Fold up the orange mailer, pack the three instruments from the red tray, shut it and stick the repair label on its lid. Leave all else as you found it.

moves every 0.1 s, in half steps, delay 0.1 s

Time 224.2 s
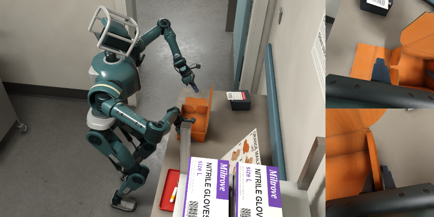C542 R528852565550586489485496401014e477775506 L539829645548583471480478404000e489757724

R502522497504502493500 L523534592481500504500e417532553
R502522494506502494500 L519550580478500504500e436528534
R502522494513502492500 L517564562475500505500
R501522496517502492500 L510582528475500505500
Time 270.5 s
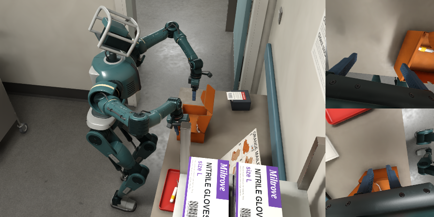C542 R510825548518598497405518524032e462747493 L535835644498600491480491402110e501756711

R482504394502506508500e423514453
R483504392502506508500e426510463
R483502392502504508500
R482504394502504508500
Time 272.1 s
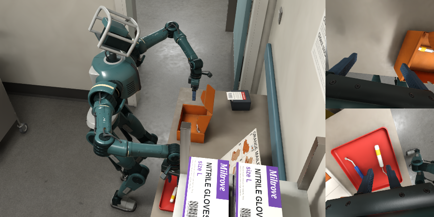C542 R499828476500600500406500535032e425759476 L535835644498600491480491402110e501756711

hold
R500520500
R497560501500498500500
R497590501
R498598499
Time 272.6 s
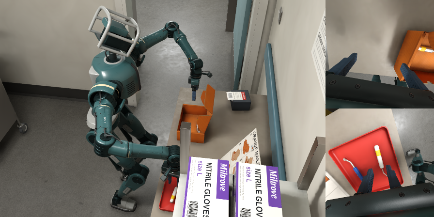C542 R499833476500600500406500534032e426760476 L535835644498600491480491402110e501756711

R498582499
R500556500
R500534500
R500522500
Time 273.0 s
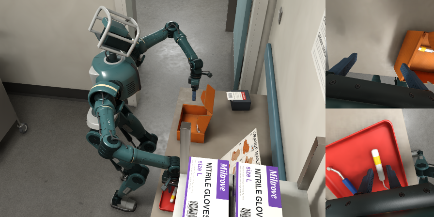C542 R499850476499600500406499534032e430764477 L535835644498600491480491402110e501756711

R500514500
hold
R500500500
R500498500500500500496
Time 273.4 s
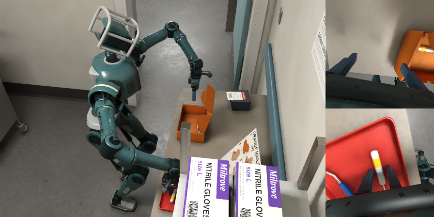C542 R499853476500600500406500534032e431765477 L535835644498600491480491402110e501756711

hold
R500500500500500500496
R500500500500500500496
R500500500500500500496
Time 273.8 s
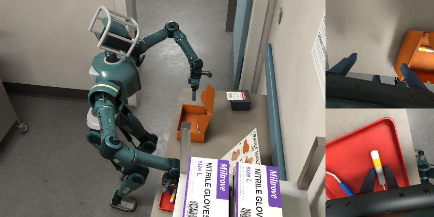C542 R499853476500600500406500534025e431765477 L535835644498600491480491402110e501756711

R500500500500500500496
R500500500500500500496
R500500500500500500496
R500500500500500500496
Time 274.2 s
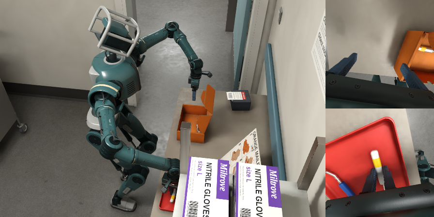C542 R499853476500600500406500534017e431765477 L535835644498600491480491402110e501756711

R500500500500500500496
hold
R500500500500500500496
hold
R500500500500500500505
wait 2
R500456500
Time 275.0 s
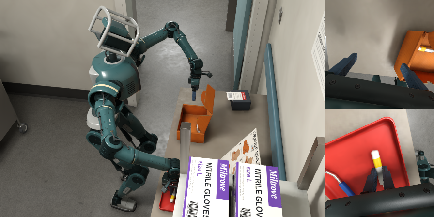C542 R499853476500600500406500534015e431765477 L535835644498600491480491402110e501756711

R501412503
R502390511
R502400526
R508424553500498500500
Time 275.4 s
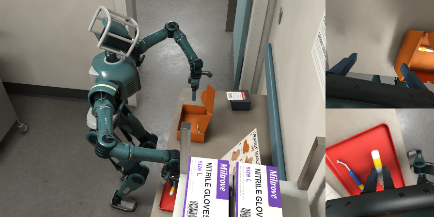C542 R499836477500600500406500534015e427762476 L535835644498600491480491402110e501756711

R512450583499496497500
R515474599499494497500
R517488605499494497500
R515496607499496497500
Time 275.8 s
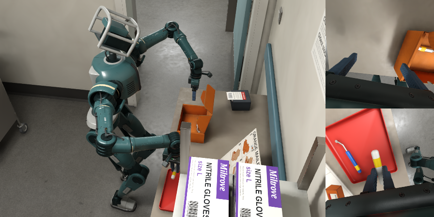C542 R501826495502600499405502531015e427759476 L535835644498600491480491402110e501756711

R516498609501496496500
R516498609501496496500e557486516
R517498608499494497500e563480521
R515496607499494497500e567480526
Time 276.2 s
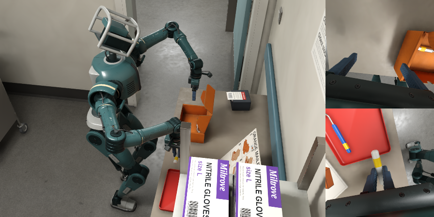C542 R504826517505600498404505528015e437757479 L535835644498600491480491402110e501756711

R515498607501496496500e568488528
R515498607501496496500e572488536
R517498608499496497500e577486544
R520498607499496497500e580488553
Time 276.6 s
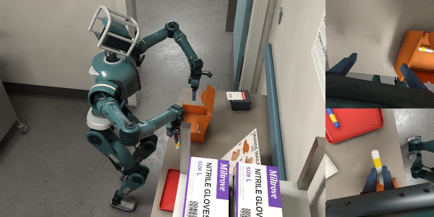C542 R507826540507600498403507525015e452754485 L535835644498600491480491402110e501755711

R523498607501496496500e578490559
R524500605501494496500
R527500604501494496500
R531500605501496496500
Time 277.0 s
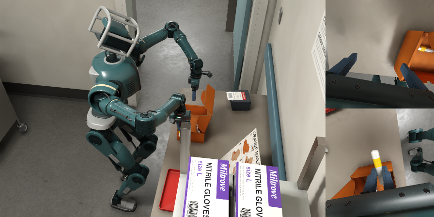C542 R512826562509600498403510521015e468751498 L535835644498600491480491402110e501756711

R534504604499496497500
R536510601498494496500
R536520594499494494500e550510587
R536548572e539526572
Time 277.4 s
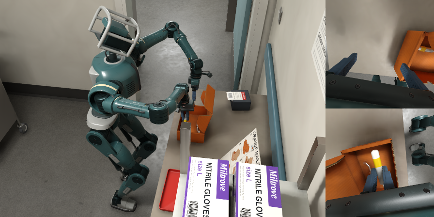C542 R519828586512599497402513517015e485753520 L535835644498600491480491402110e501756711

R535578545e528544552
R529598517
R523600501
R513574494
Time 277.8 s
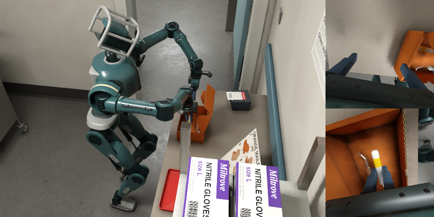C542 R525843592513599497402513517015e489761528 L535835644498600491480491402110e501756711

R505544496
R501522498
R499516497500500500511
hold
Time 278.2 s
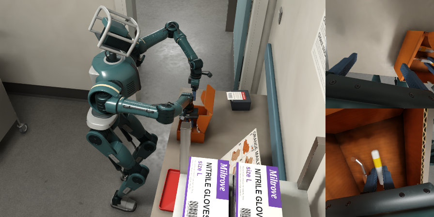C542 R526852592513599498402513517015e490768530 L535835644498600491480491402110e501756711

hold
hold
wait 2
R499486502
R496468502
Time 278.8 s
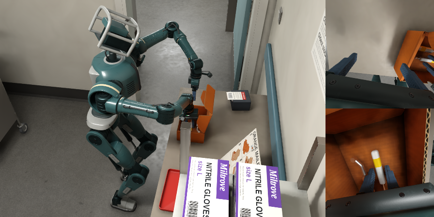C542 R526853592513599498402513517026e490768530 L535835644498600491480491402110e501756711

R491436503
R483410501
R478398490
R473406475
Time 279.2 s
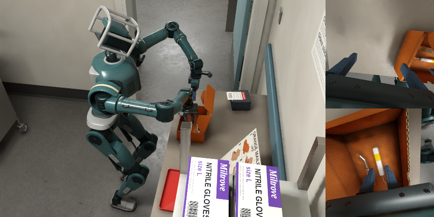C542 R524841592513599498402513517026e489761528 L535835644498600491480491402110e501756711

R471432447
R467460420501498503500e456468425
R466482403501498506500
R470494398501498506506
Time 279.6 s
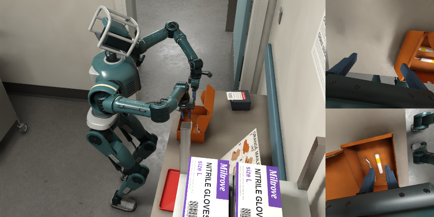C542 R518826582513599498402513516026e482752516 L535835644498600491480491402110e501756711

R476502395499500504500
R483504392499500504500
R493502392499500504500
R500502392501498506500
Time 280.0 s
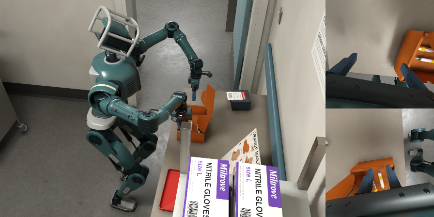C542 R513825560510599499402510516032e469752498 L535835644498600491480491402110e501756711

R509504393499498504500e446502459
R513506394499500504500
R519502395499500504500
R518504394499500504500
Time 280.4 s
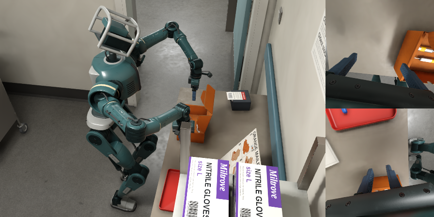C542 R515826537507600499401507515032e457753488 L535835644498600491480491402110e501756711

R519504395499498504500
R519504395
R521502394501500503500
R521504394499500504500
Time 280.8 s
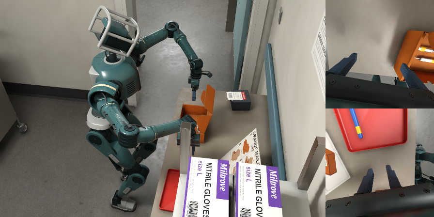C542 R519826515504600500401504514032e450756484 L535835644498600491480491402110e501756711

R519504395
R521504396501498503500e509500504
R519502395501498503500e513502506
R519502402
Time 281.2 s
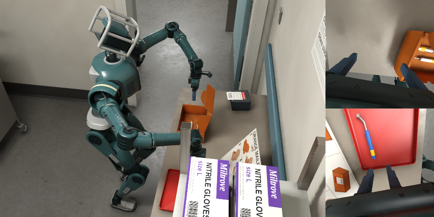C542 R524827493501600500401501514032e449758483 L535835644498600491480491402110e501756711

R512504438499500502500
R506500477
hold
hold
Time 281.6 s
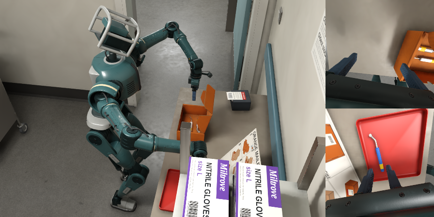C542 R526828480500600501401500513032e452759485 L535835644498600491480491402110e501756711

R500540500
R500580500
R500602500
R502594501
